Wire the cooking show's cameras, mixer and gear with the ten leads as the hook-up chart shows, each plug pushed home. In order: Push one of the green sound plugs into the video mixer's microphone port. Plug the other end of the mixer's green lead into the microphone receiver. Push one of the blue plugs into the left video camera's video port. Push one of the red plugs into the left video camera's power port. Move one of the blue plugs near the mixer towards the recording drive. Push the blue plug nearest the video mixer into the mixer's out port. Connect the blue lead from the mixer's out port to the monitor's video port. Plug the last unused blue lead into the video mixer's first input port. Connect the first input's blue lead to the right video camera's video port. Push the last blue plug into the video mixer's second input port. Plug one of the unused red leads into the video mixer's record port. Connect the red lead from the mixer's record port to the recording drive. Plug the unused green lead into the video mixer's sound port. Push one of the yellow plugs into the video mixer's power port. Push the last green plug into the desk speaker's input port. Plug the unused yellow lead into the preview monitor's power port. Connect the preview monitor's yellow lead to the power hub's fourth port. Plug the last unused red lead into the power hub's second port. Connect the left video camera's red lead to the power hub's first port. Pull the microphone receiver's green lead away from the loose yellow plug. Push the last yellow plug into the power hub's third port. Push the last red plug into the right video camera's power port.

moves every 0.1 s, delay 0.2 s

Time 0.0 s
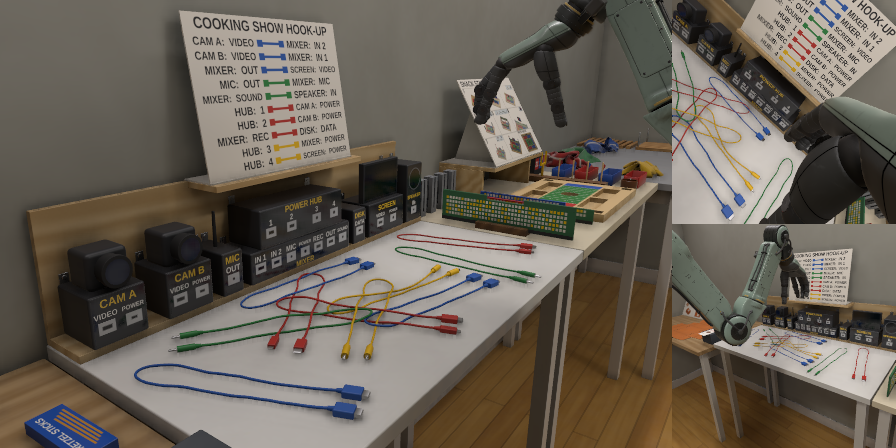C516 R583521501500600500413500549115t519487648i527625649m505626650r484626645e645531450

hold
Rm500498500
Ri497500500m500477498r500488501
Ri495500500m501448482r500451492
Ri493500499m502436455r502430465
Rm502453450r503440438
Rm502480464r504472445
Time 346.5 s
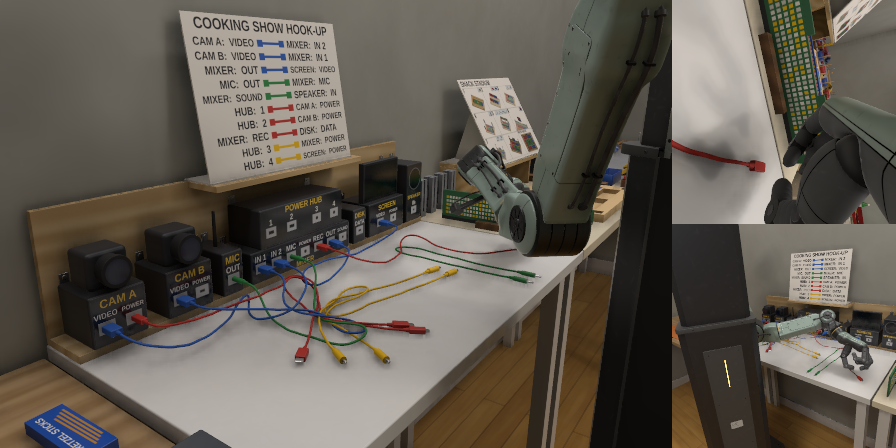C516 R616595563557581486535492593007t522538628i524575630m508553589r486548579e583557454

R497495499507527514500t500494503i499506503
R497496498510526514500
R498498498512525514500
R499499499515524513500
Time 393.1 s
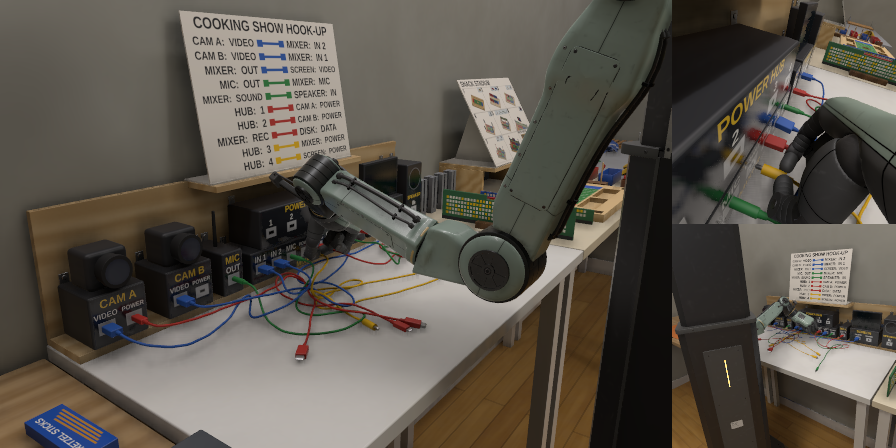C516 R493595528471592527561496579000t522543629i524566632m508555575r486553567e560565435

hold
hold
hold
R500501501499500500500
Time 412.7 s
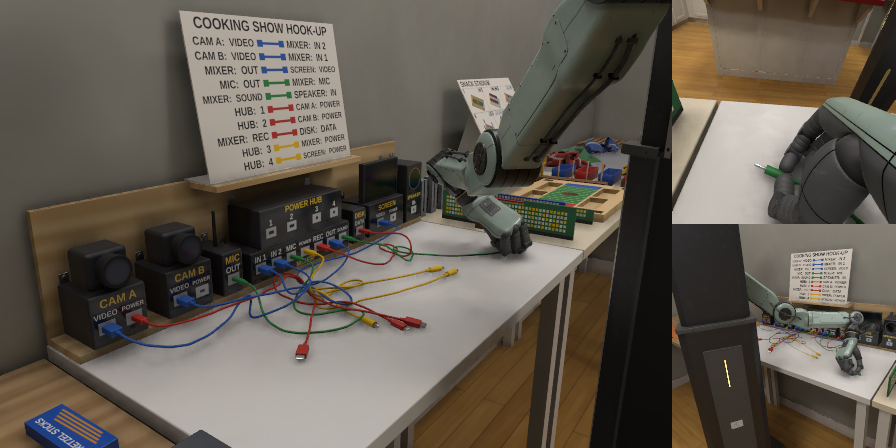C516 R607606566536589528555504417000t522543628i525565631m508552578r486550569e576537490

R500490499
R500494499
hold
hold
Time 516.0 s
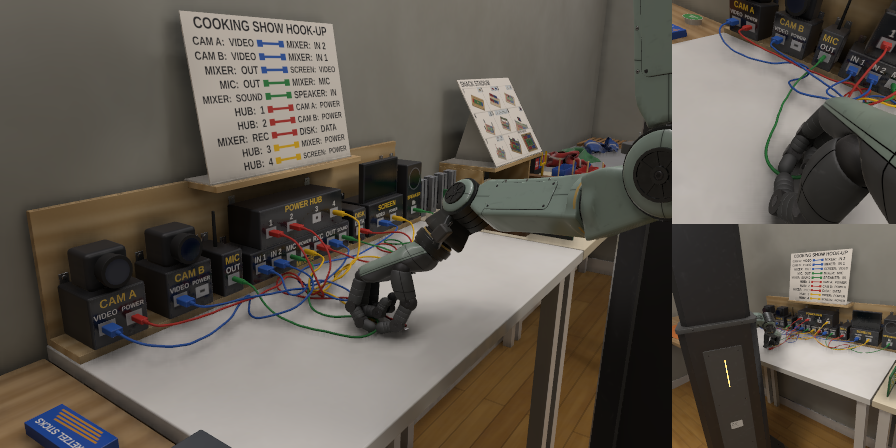C516 R518605460485593467412502547000t522546630i525564632m508552589r487548580e596526398

Rt504524484i505477483
Rt504524484m500500496r500500496
Rt504524484m500500496r500500497
Ri505478483m500500496r500500497
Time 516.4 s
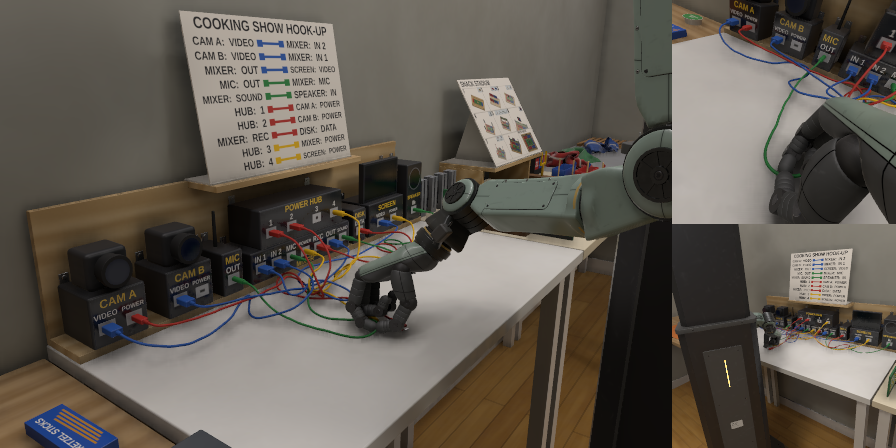C516 R518605460485593467412502547000t522547629i526562631m508553586r487548576e596526398

Rm500500496r500501497
Rm500500496r500501497
Rr500501497
Rm500500497r500501497
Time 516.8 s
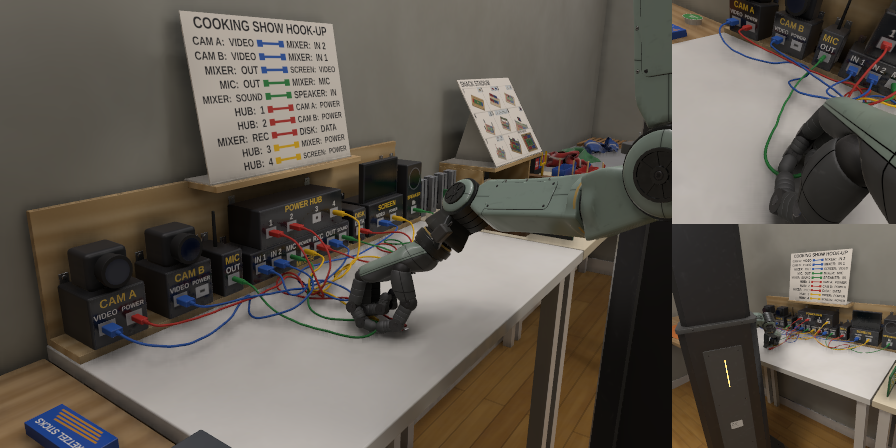C516 R518605460485593467412502547000t522547629i525562631m508553580r487549572e596526398

R500497500m500501497
R498494499500499500500r500501498
R492492495500498500500r500502499
R485493490500496500500
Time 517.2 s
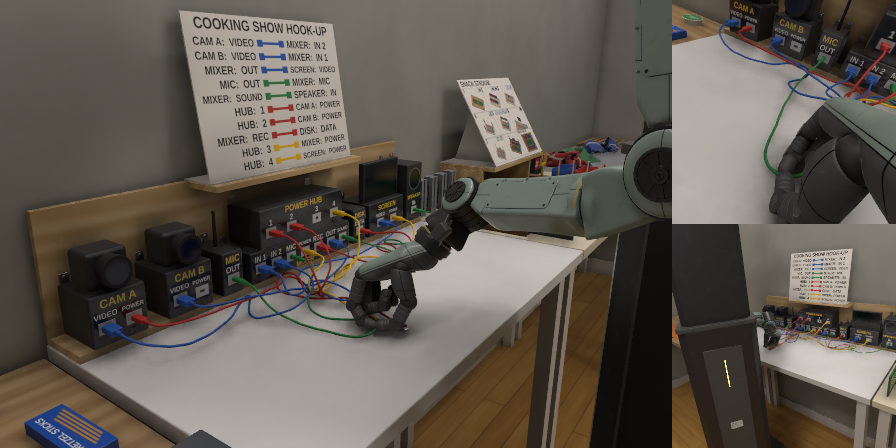C516 R518604460485593467412502547000t522547629i525562631m508553576r487550568e596526398

R478496486500494500500
R474498484500494500500
R472500484500495500500
R473503485500496500500
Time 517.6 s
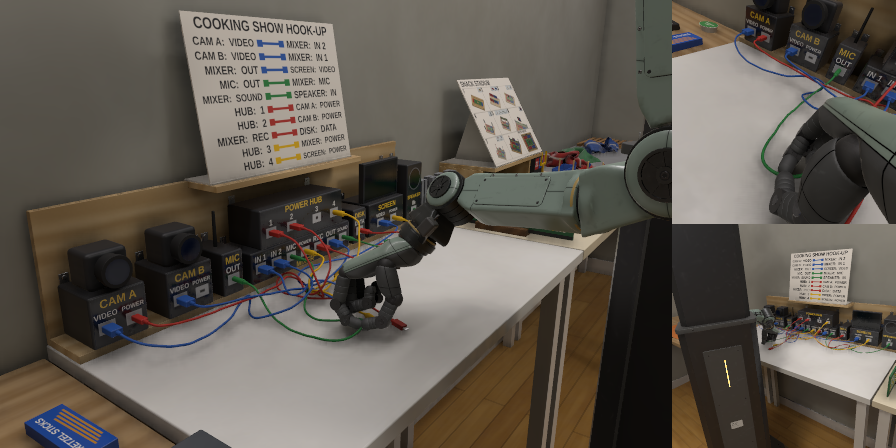C516 R510602455488593466409503541000t522547629i525562631m508554576r487552568e597526400

R475505486499497500500
R479506489499498501500
R488506494500499501500
R496505498
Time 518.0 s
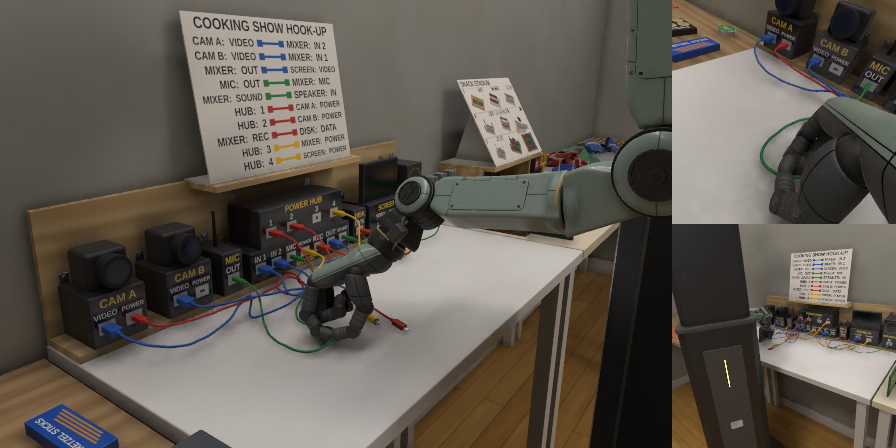C516 R498604449491593465406504535000t522547629i525562631m508554576r487552568e596527406

R499503499
hold
hold
hold
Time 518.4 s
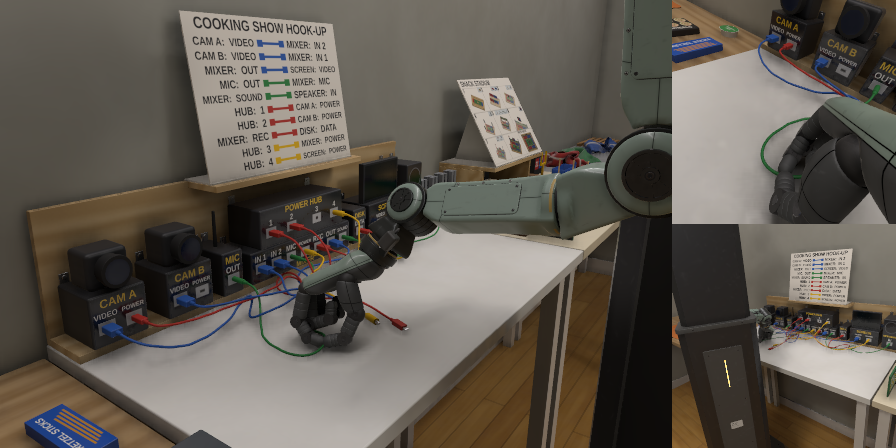C516 R496605448490593466406503535000t522547629i525562631m508554576r487552568e595528408

Rt503520487i504482487m500500502r500499501
Rt501507494i501497494m500497504r500498505
Rt501493499i499511499m500497509r500497511
Rt500490500i498514500m500499507
Rt500488502i498514502m500501505
Rt500493501i499507501m500500503r500500503
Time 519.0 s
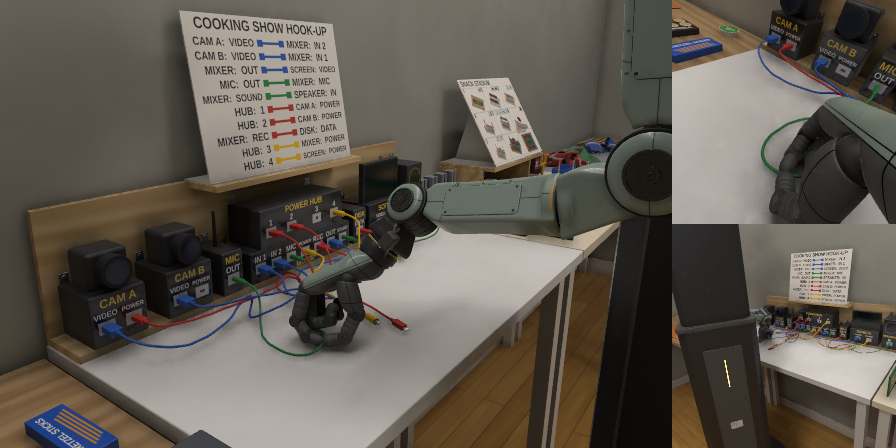C516 R496605448490593466406503535000t522547627i525565629m508551580r487550573e595528408

Rt500498500i500501500m500501505
hold
Rt500501500
Ri500499500
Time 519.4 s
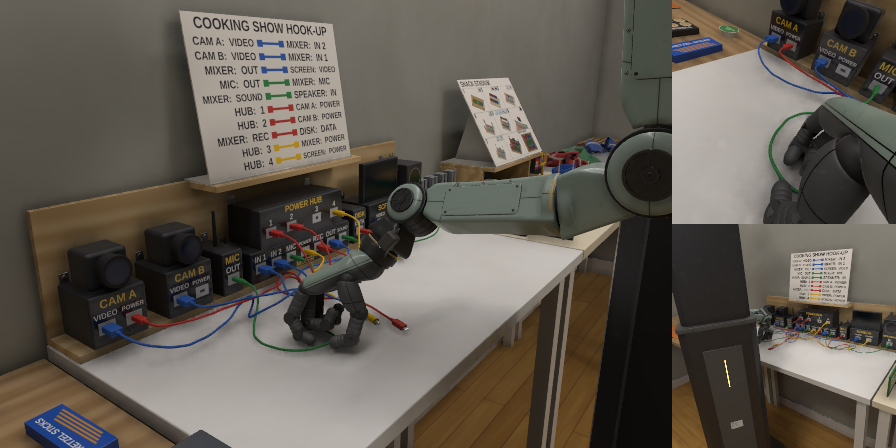C516 R496605448490593466406503535010t522535629i523578631m508551587r487549580e595528408

hold
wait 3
R500497500
R501493501500499500500
R504488507499494500500
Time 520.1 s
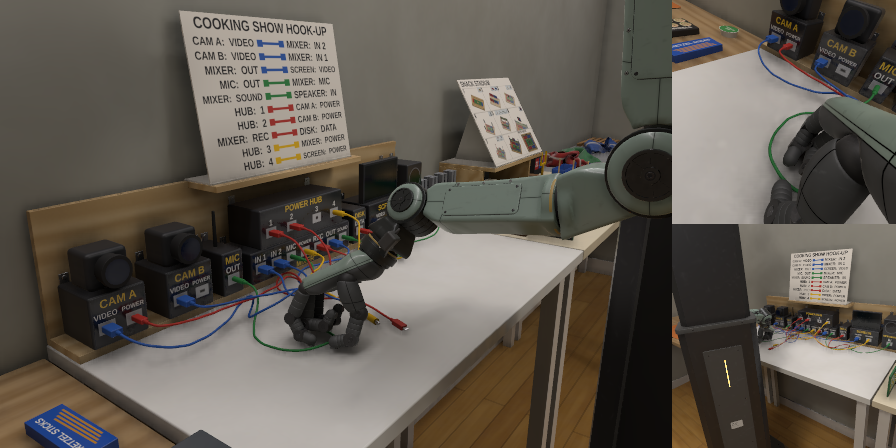C516 R496605448490593466406503535009t522536629i524576631m508552589r487549580e595528408

R509485514498487500500
R513485522497481500500
R516486528496475499500
R517490529496472499500
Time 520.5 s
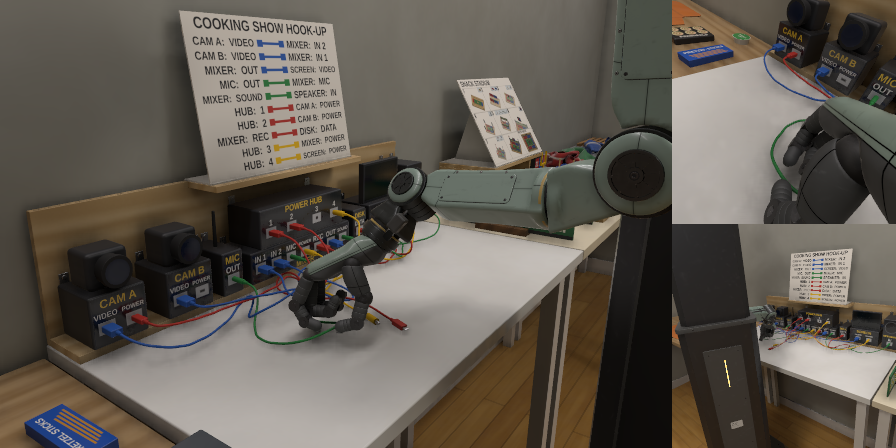C516 R499600452494593463402503522009t522536629i524576631m508552589r487549580e592528409

R517496527497471498500
R517499525497470497500
R516500524496470497500
R514500520497474498500
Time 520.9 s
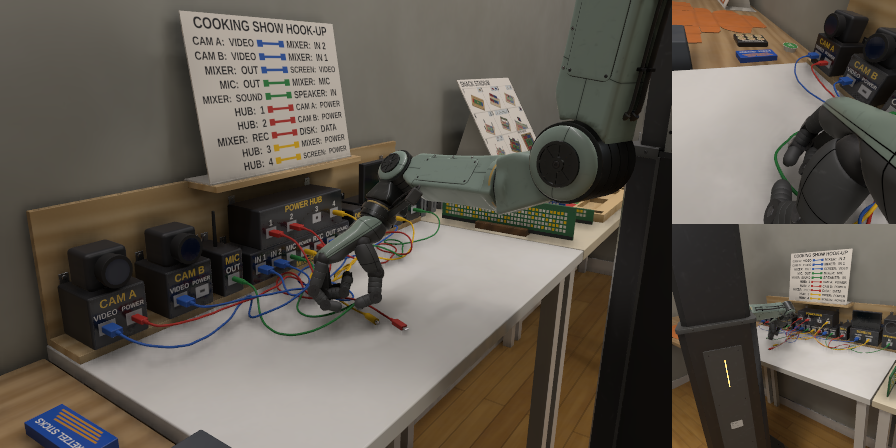C516 R508597463512591460402504480009t522536629i524576631m508552589r487549580e579528425

R510500515498481498500
R506500509499488498500
hold
hold
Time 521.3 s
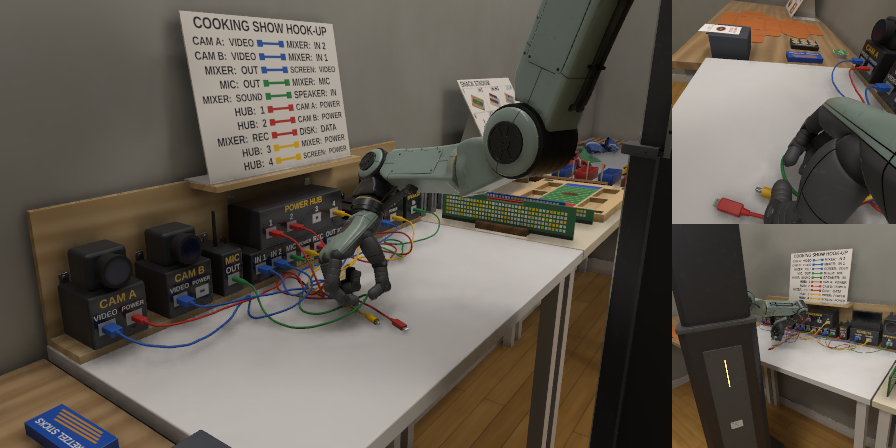C516 R514597471527589463415504448009t522536629i524576631m508552589r487549580e568523442

hold
R500500499500501500500
R498500496501505500500
R496501492501511501500
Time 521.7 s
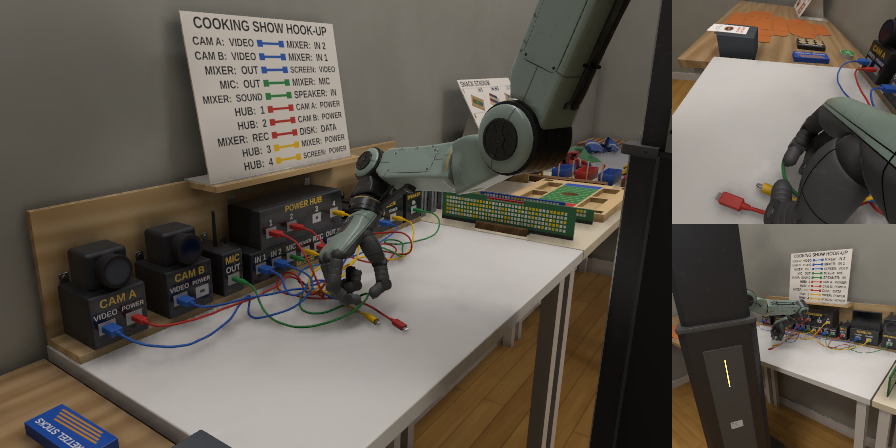C516 R514597472528589464416505446009t522536629i524576631m508552589r487549580e567523444

R493502485502518501500
R491502480503523502500
R491501478503524502500
R490502478503525502500
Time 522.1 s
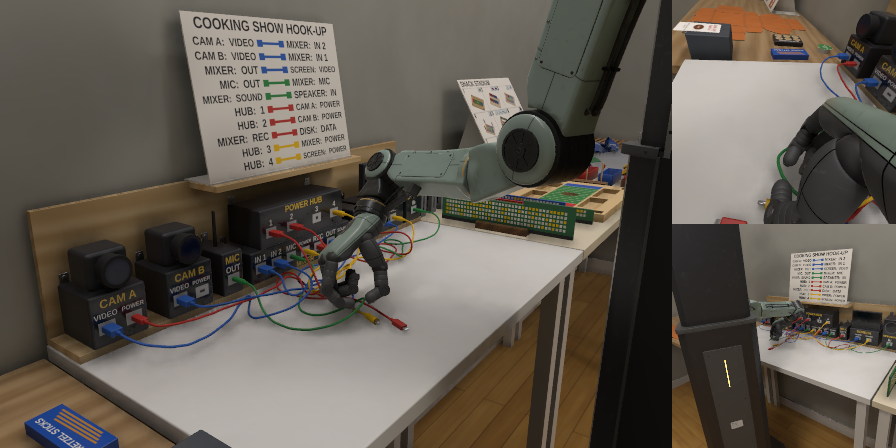C516 R511597467520590461406505465009t522536629i524576631m508552589r487549580e572525437

R487504478503525501500
R485505477503524501500
R482507476503523501500
R481508475503522501500
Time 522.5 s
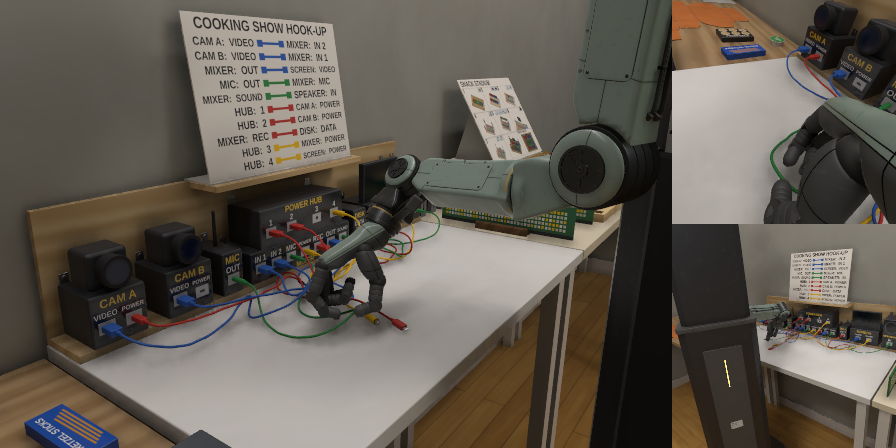C516 R505599457504592461400505502009t522536629i524576631m508552589r487549580e583528419

R485507480502518502500
R489504486501512502500
R494502493501506501500
hold
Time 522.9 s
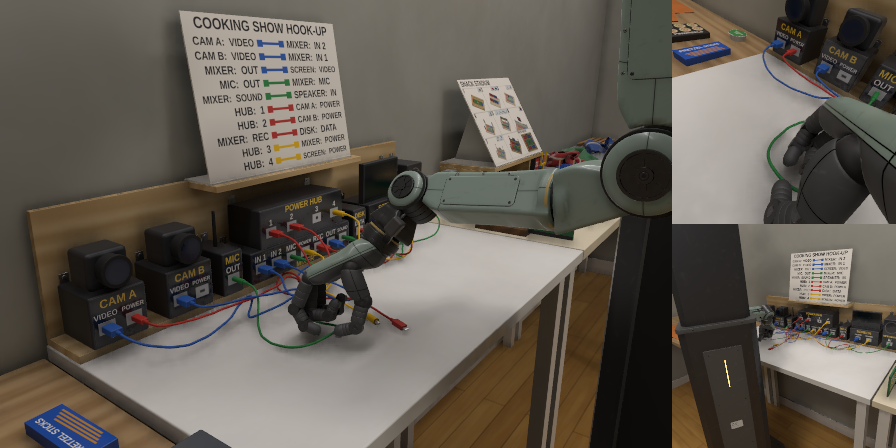C516 R498602448492593464405504531009t522536629i524576631m508552589r487549580e594528408

hold
hold
R501498498
R503494498
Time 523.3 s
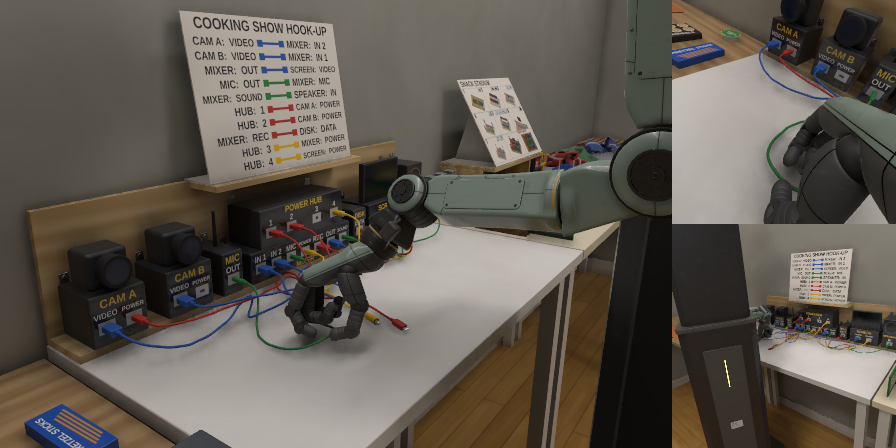C516 R496602447490593466406503534009t522536629i524576631m508552589r487549580e596527407

R505488498500499501500
R505482499500497501500
R504483499500496500500
R503487500500496500500
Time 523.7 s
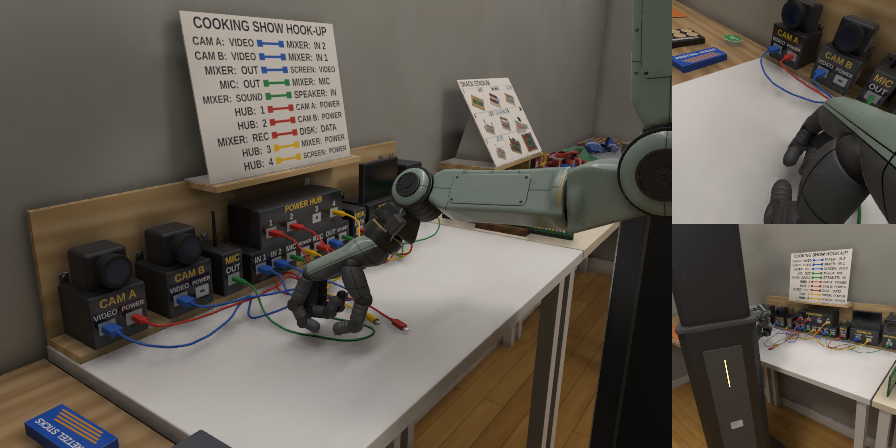C516 R498598446490593466406502533009t522536629i524576631m508552589r487549580e597527406

R501493500500497500500
hold
hold
hold
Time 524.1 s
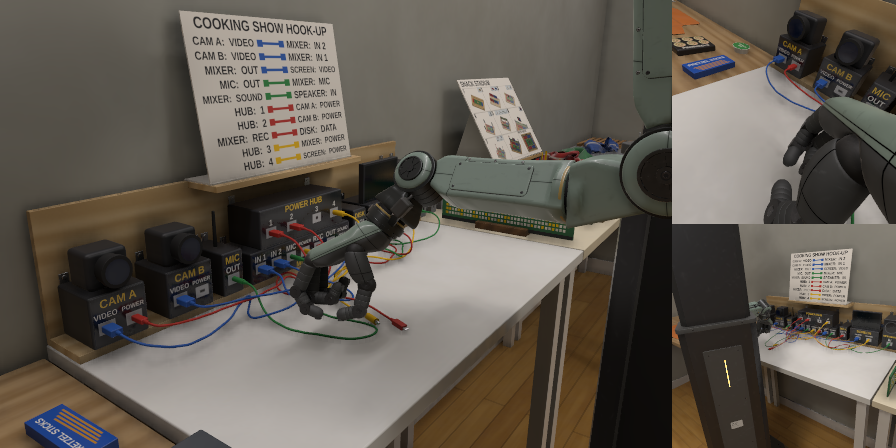C516 R499593446491593466404502528009t522536629i524576631m508552589r487549580e598527405

R504501508499494499500t500499500
R508502517498486499500t500503499i500497499m500500499r500500499
R511503527497478499500t500501500i500499500m500500501
R514504534497472499500t500502499i500498499m500500499
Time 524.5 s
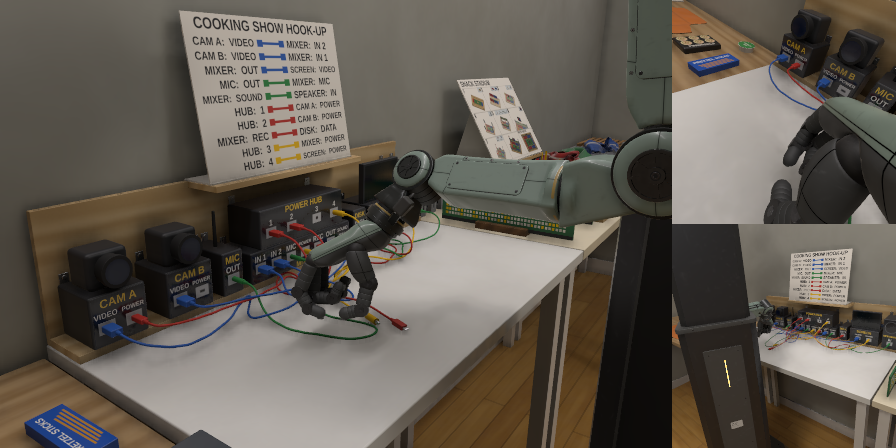C516 R501593448495593464402503522009t522536629i524576631m508552589r487549580e596527406

R515503537497469498500t500505498i501494498m500500497r500500497
R516503537497469497500t500499500i500499500m500501500r500500501
R517503535497470497500t500499501i500502501m500500501
R516505531497472497500m500500502
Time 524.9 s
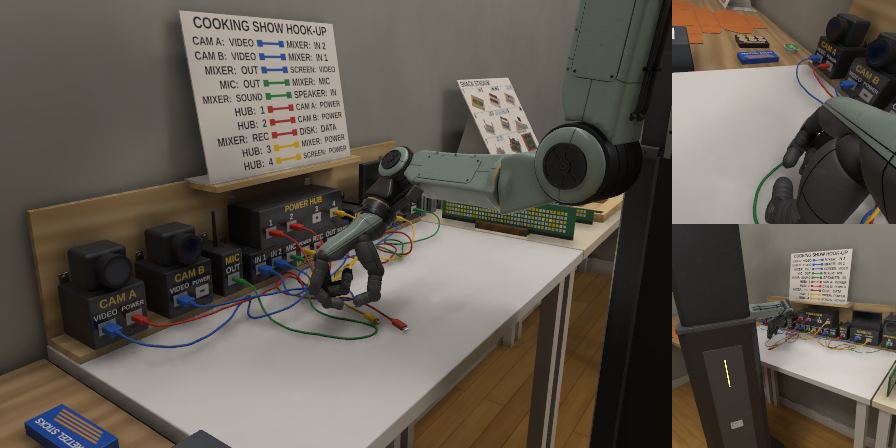C516 R508595462512592461402504480003t522540627i524572629m508552587r487549578e580528423

R512510519498481498500
R508516507500490499500
R506518500501495499500
R503515498
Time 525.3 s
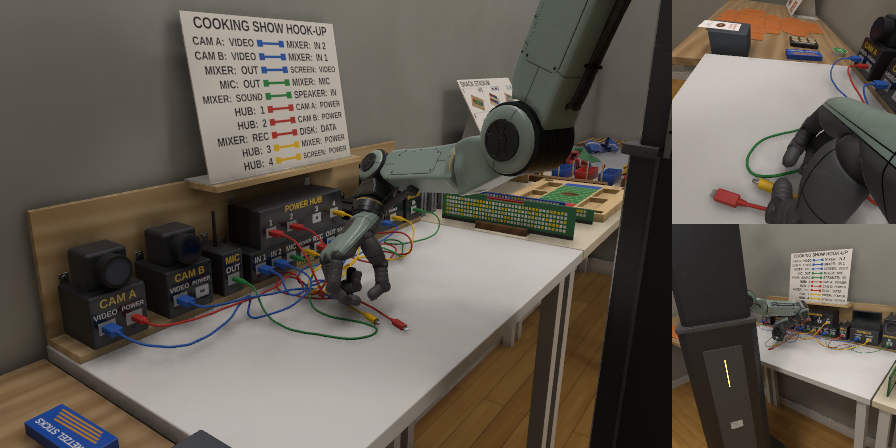C516 R515599473526589464415505448007t522538629i524575630m508552589r487549580e568523444

R501511498
R500507500
hold
hold
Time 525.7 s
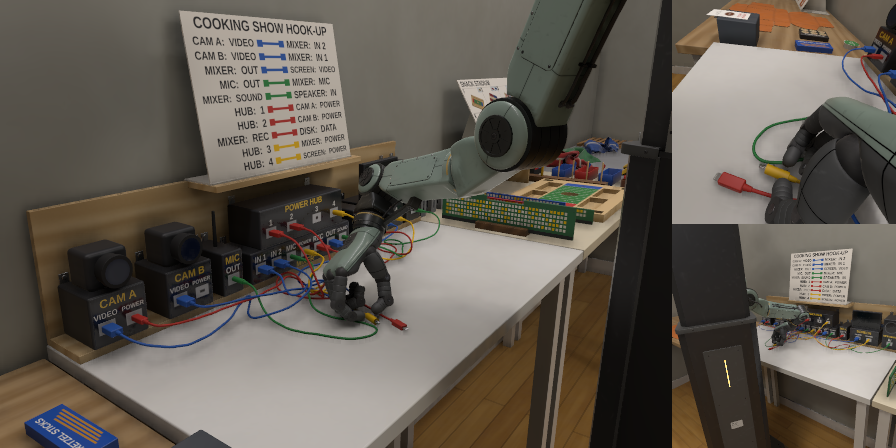C516 R516605473528590465416505446007t522538629i524575630m508552589r487549580e566522446

Ri499500501
Rt500503500i499499501
R501502501500501501500t500506500i500496501
R503502502499501502500t500505500i500496500
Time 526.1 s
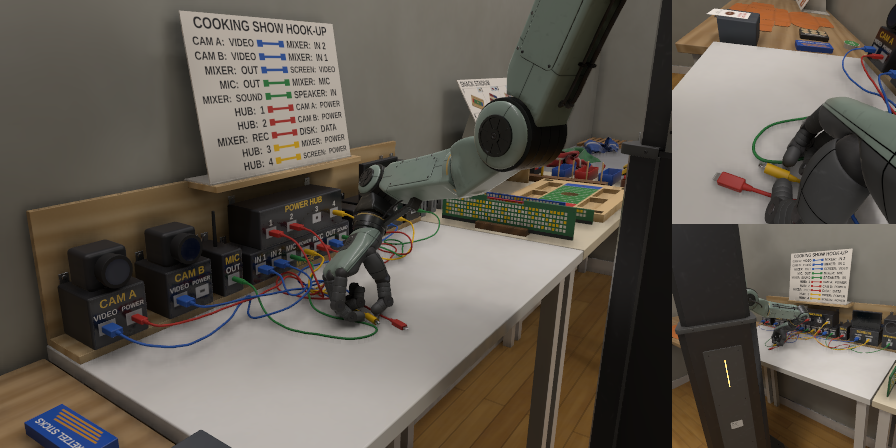C516 R516605473528590466416505446007t522538629i524575630m508552589r487549580e566522446

R503502502i500498500
Rt500502500i500501500
R501502501t500502500
Rt500503500
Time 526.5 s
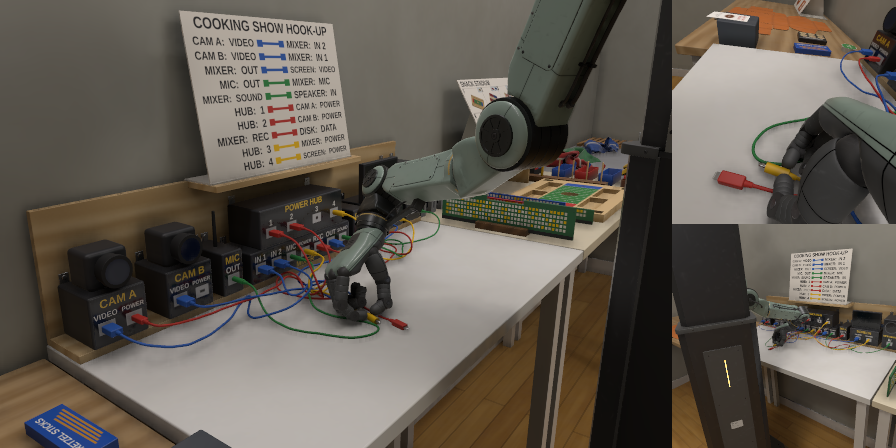C516 R516605473526590464416503446000t523543629i524572630m508552589r487549580e567522447

Rt500503500
Rt499504500
Rt499500500
Rt500502498i500497499m500500499r500500498
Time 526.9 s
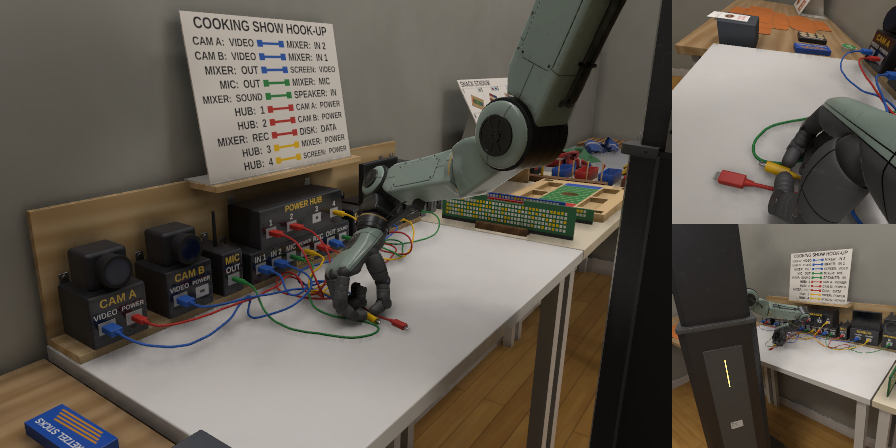C516 R516606473526590464416503446000t523546629i524573630m508552589r487549580e566522447

Rm500500498
Rr500500497
Rt500502499i500497500m500500498
Rt500503499m500500498r500500498
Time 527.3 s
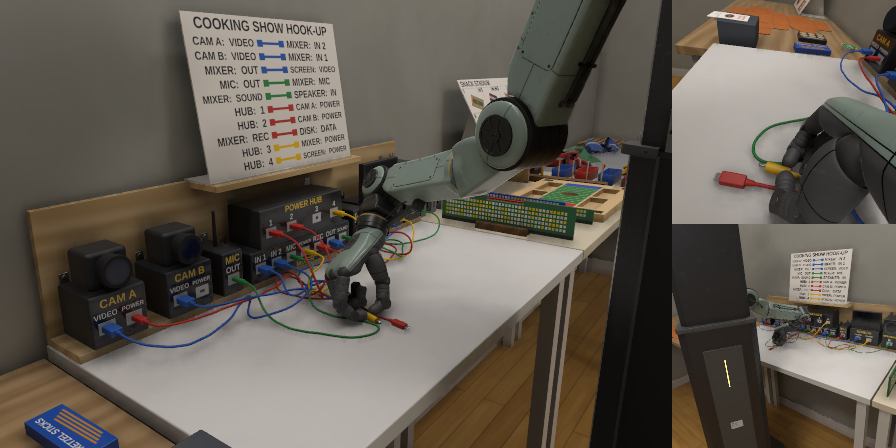C516 R516606473526590465416503446000t522547628i524572629m508553588r487549578e566522447

Ri501496499m500500498r500500498
Rt501504498i501495498m500500498
Rt501505498
R501501500t501505497i501494498m500500499r500500499
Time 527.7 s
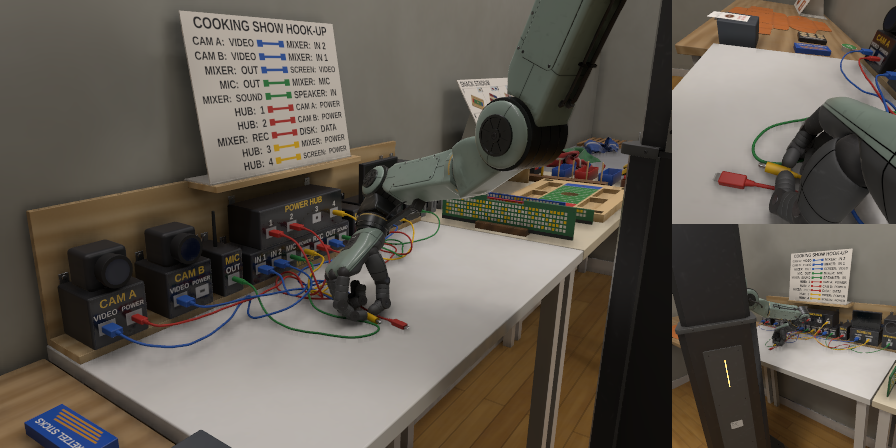C516 R516606473526590465416503446000t522547628i524572630m508553586r487549576e566522447

R501499500t501506497m500500499
R501497500i501493497
R500493500t501507496i501492496m500500499r500501499
R500490500t501508496m500500498r500501498
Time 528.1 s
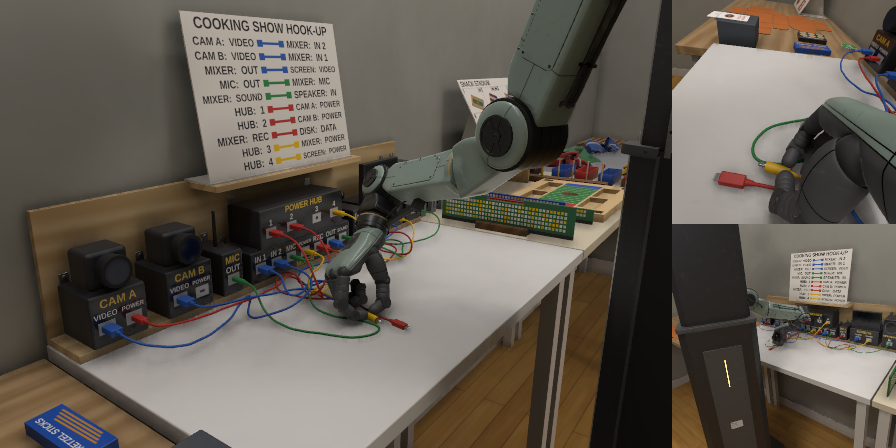C516 R516605473526590465416503446000t523547628i525572630m508553584r487549575e567522447

R500491500t501509496i501491496m500500496r500501497
R500493500r500501497
Rt501510495i502490495m500500496r500501497
Rm500500497r500501497
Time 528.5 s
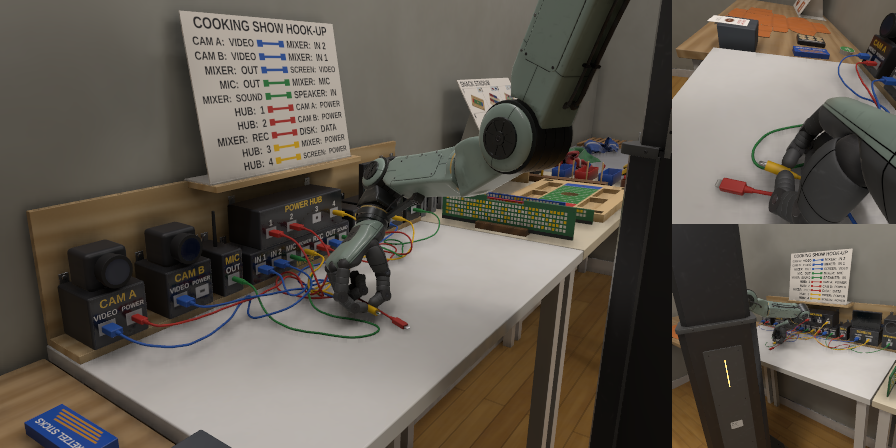C516 R516602473526590465416503446000t523547628i524572630m508553581r487550572e568522445

hold
Rm500501498r500501498
R500499500500501500500
R501496504500506500500
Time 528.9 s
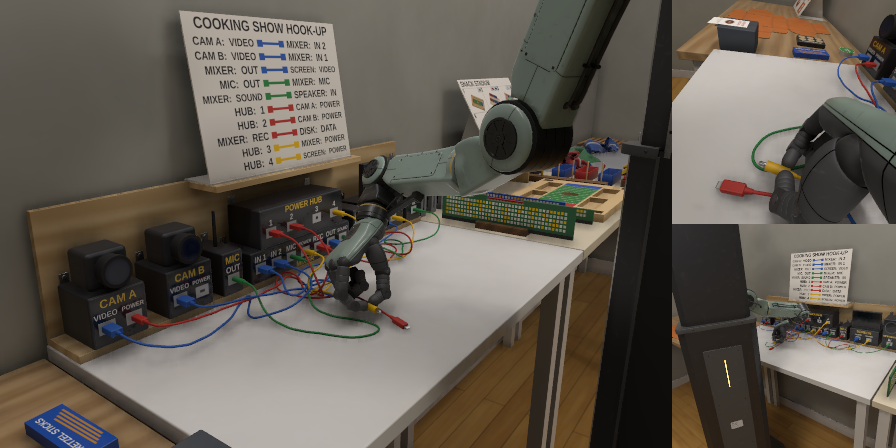C516 R516601473526590465416503446000t523547628i524572630m508553578r487551569e568522445

R501493509501512500500
R501489515501518500500
R502486519501524500500t501511494i502488494m500500499
R502486519501527501500
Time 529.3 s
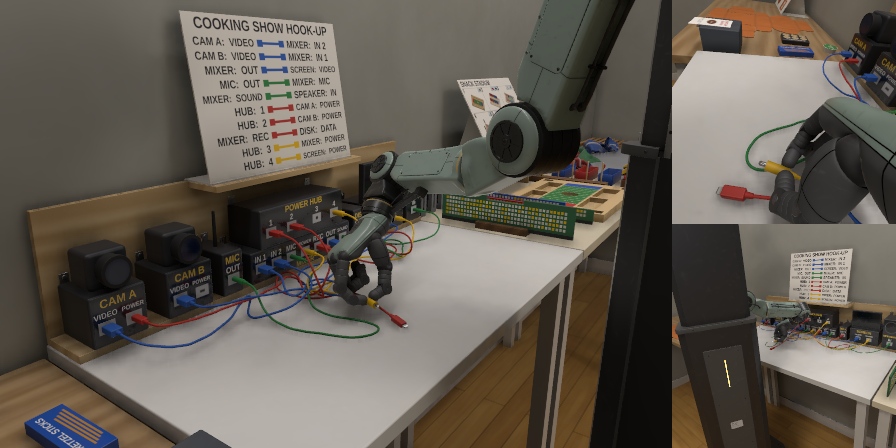C516 R516599476521590462409504458000t523547628i524572630m508554576r487552568e570523444

R502488518501526501500t502514492i503486493
R501491517501526500500t502516491i503484491
R500493516500527500500t502517490
R500493516501527500500t503518490i504483490m500500501
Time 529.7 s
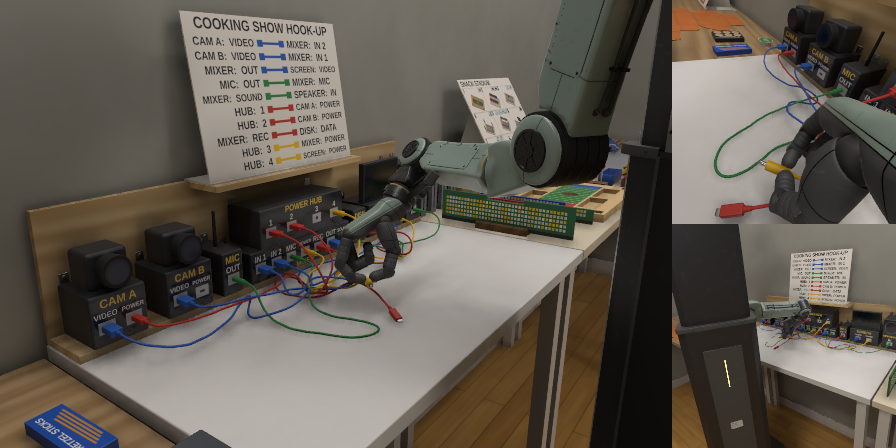C516 R517593485504591458400503497000t523547628i524571631m508554576r487552568e576526437

R501494515501526500500t503518489i504482489r500499500
R501494515501526500500m500500502r500499501
R500494515501526499500t503519488i504481488
R500494515501527499500
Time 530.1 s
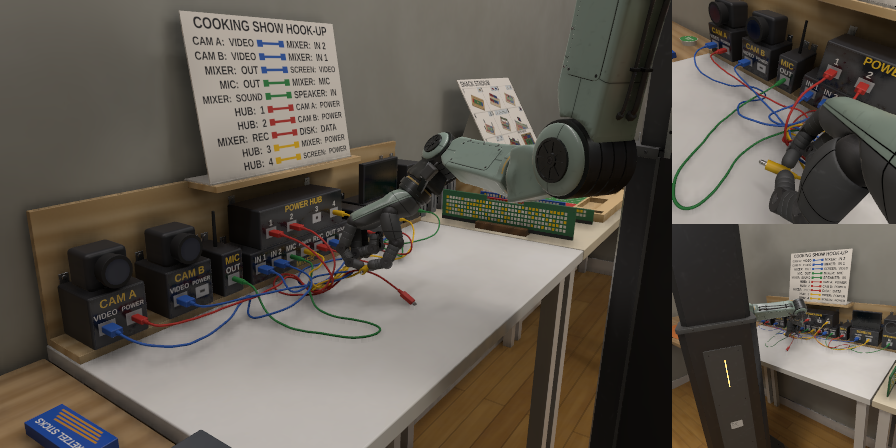C516 R516590492487591460407503538000t523548628i524572631m508554576r487551568e581528428

R500494514501527500500
R500495513501526500500t503520487i504479487
R500496512501526499500
R499496512501526499500
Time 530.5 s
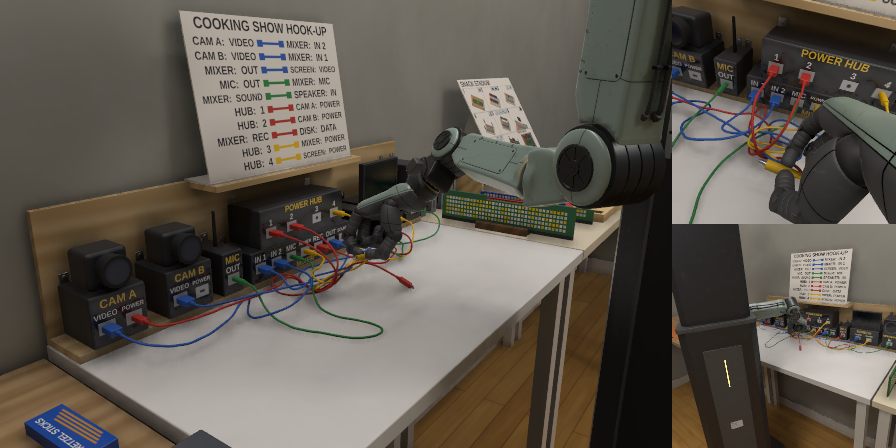C516 R515587499473591469431504572000t523548628i525572631m508554578r487551569e585528419

R499496511501526499500t504521486i505478486m500500499r500501499
R499495511501524499500
R499496510501523499500
R499496510501522499500
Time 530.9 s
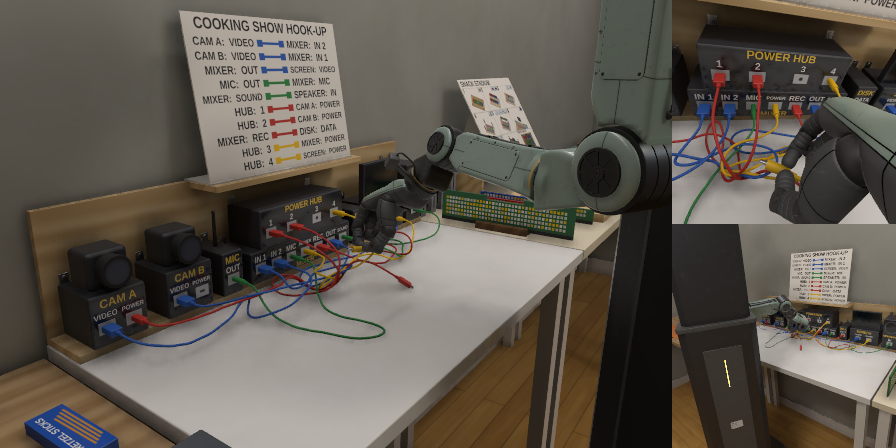C516 R515585505464592482464504593000t523548628i524571631m508554577r487552568e588528412

R499496510501522500500
R498496510501522500500
R499497508500518499500
R499497506500513499500
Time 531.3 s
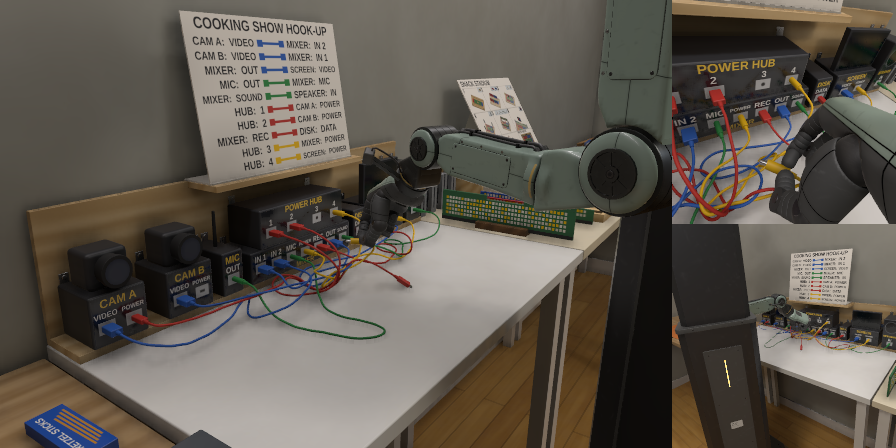C516 R514583510461592496498504600000t523548628i524571631m508554577r487552568e589528410

R499499503500507500500
hold
Rt503520487i504479486m500501499r500500499
Rt503516490i504483489m500501498r500501498
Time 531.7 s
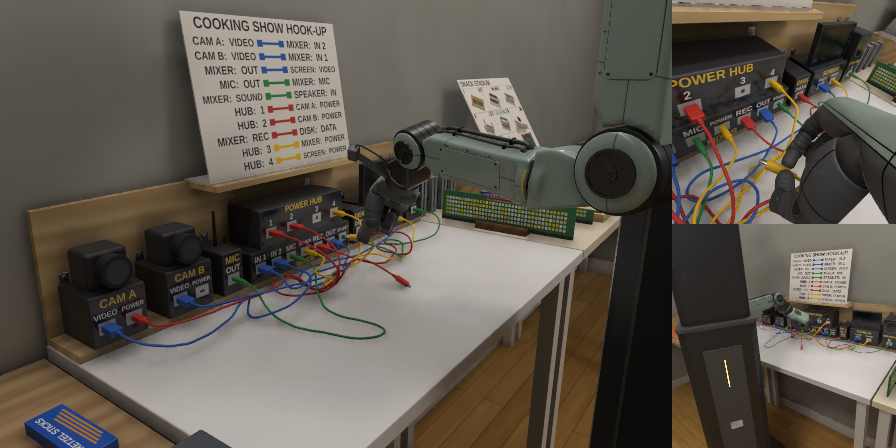C516 R514582512461592502514504599000t523548628i524571631m508554577r487552568e589528412

Rt501512493i502487492m500501497
Rt501510495i502489494m500500498
Rm500499500
Rr500499501
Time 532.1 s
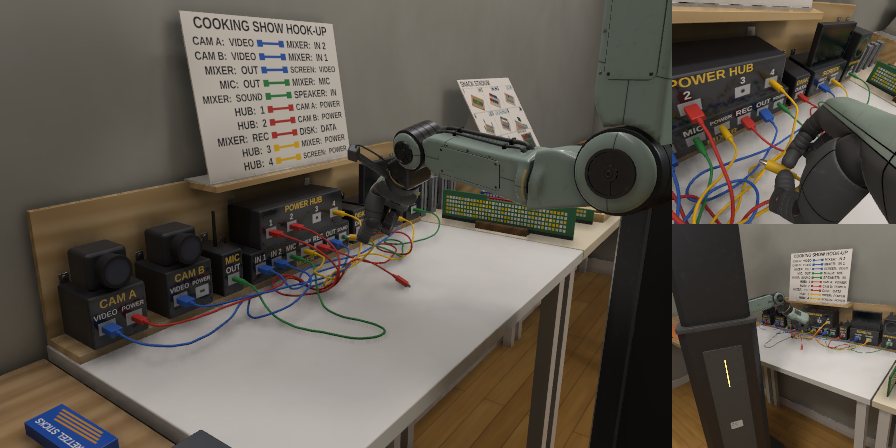C516 R514582512461592502514504599000t523548628i524571631m508555574r487553566e588528412

hold
hold
R498498505500505499500
R495496511500511498500
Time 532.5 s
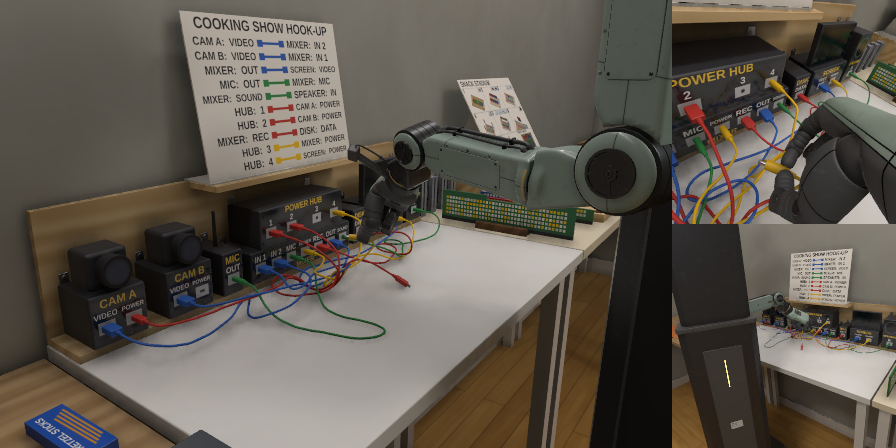C516 R514582512461592502514504599000t523548628i525571631m508554575r487552567e588528412

R490495517499517497500t501511494i501488493m500500501
R488494522498521496500t501514492i502486491
R487493524498523496500t502516491i503484490
R486493524499523496500t503518489i504482488
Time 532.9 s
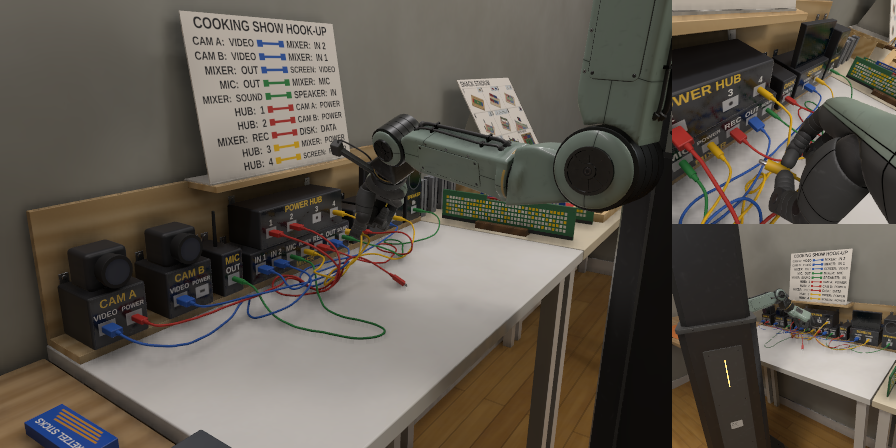C516 R511581518465593509534504594000t523548628i524571631m508554575r487552567e584528418

R484495522499519497500t503520487i504480487
R483498520499513498500t504522485i505478485
R483501517499507498500
R484502514t503522486
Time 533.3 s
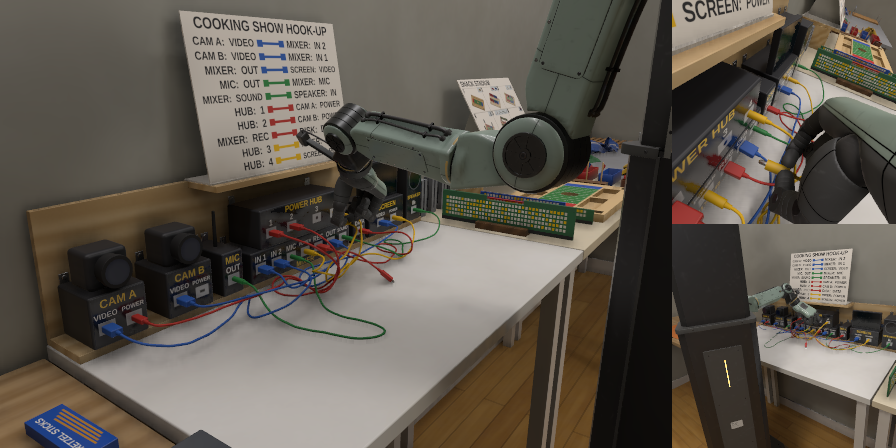C516 R505578529473595517561503579000t523548628i525571631m508554575r487552567e569526432

R488501509
R493500505t503521487i505479486
R497500502t502518489i504481488
Rt502514492i503485491m500501499r500501499
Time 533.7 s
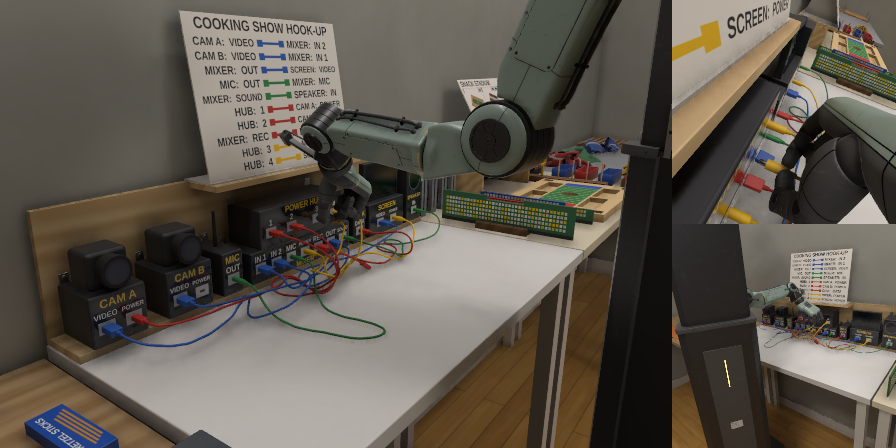C516 R499579535475595517565503576000t523548628i524571631m508554575r487552567e560522440

Rt501510495i502489494m500501498
Rm500500499
hold
R499500501501498501500
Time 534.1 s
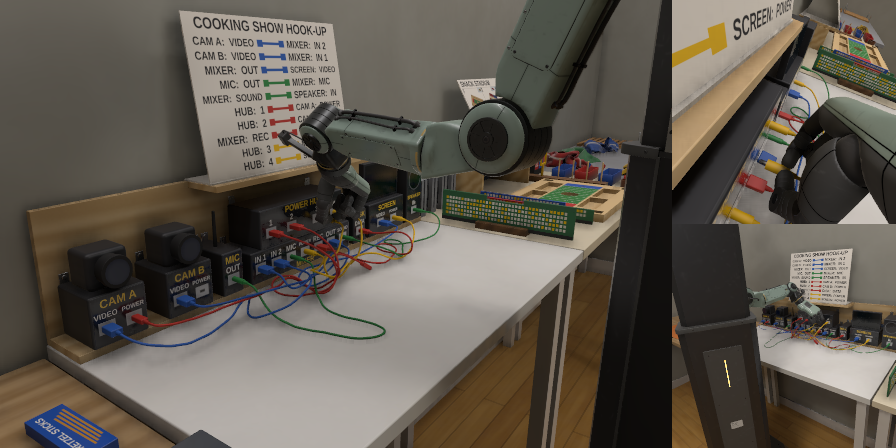C516 R498579535475595517564503576000t523548628i524571631m508555574r487553566e559522440

R498500502502496502500m500500501r500499501
R497500503502497502500
R496501503502498502500
R496501503
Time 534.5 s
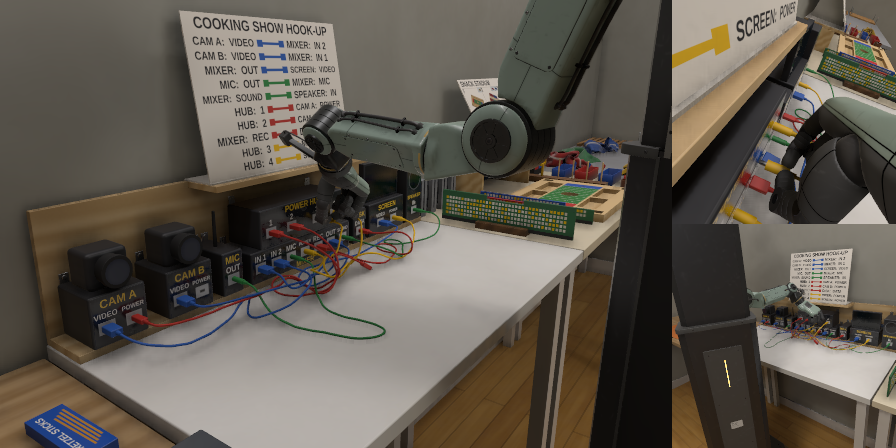C516 R498579536473594518561503579000t523548628i524571631m508554575r487552567e560522440

R496500502t501511494i502488493
Rt502513492i503486491
Rt503516491i504483490
Rt503518489i504481488
